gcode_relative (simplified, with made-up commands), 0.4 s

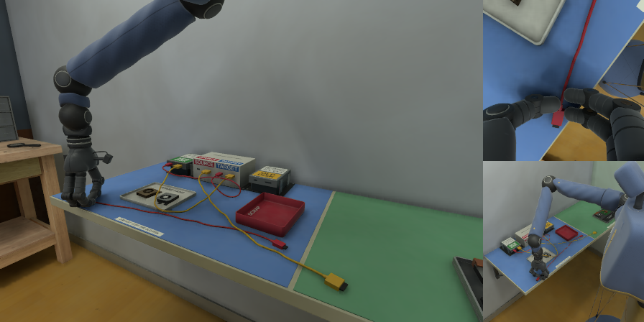R 611 -18 3, 0 0 -100, -100 1 0, 4, tips 0 -16 159, 15 10 160, -15 12 161. Base. Camera -88 -477 332, 97 -2 -26, -1 -100 2

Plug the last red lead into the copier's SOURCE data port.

G91 G1 X0.0 Y0.0 Z0.0 A0.0 B0.0 C0.0 S1.9
M100 (thumb) 0.0 3.5 -1.1
M100 (index) 0.0 -1.7 -0.9
M100 (middle) 0.0 -3.5 -1.0
